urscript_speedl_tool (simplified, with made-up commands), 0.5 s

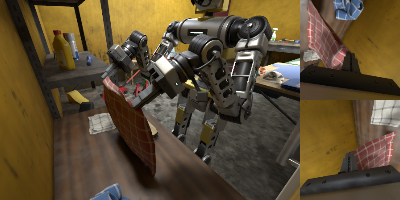R -177 176 536, -61 59 -52, 50 80 32, 2. L -35 176 319, -79 59 -16, -39 -69 -61, 2. Base. Camera 1269, -1 46 89, 100 2 0

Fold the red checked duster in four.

right: speedl(in_tool([-0.012, -0.018, -0.106, 0.18, 0.00, -0.01]), a=5)
right: rq_move(255)
left: speedl(in_tool([-0.032, 0.003, -0.102, -0.11, -0.15, -0.04]), a=5)
left: rq_move(255)
set_base([0.000, 0.000, 0.000])
